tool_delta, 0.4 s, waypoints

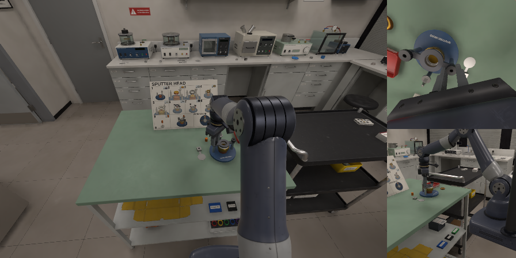R 109 554 550, 1 100 0, -66 0 -76, 23. Base. Head 3 40. Camera 649, 0 65 76, 100 0 0

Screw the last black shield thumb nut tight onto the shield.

R499500500500500511515 B500500500
